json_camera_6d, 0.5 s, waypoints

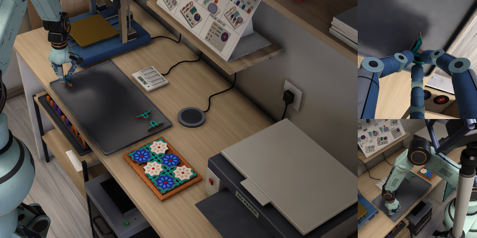R -438 -160 2082, -3 73 68, -88 31 -37, 12, tips 0 -14 147, 12 7 148, -12 7 148. Base. Camera 1372, 3 -73 -68
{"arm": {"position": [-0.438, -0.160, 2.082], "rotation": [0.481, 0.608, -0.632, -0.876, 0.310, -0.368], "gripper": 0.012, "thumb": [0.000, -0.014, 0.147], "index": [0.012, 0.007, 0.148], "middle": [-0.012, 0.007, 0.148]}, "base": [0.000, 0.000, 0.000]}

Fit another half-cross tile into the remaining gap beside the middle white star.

{"arm": {"position": [-0.378, -0.112, 2.010], "rotation": [-0.107, 0.680, -0.726, -0.994, -0.093, 0.060], "gripper": 0.000, "thumb": [0.000, -0.008, 0.144], "index": [0.003, 0.002, 0.143], "middle": [-0.003, 0.002, 0.143]}, "base": [0.000, 0.000, 0.000]}
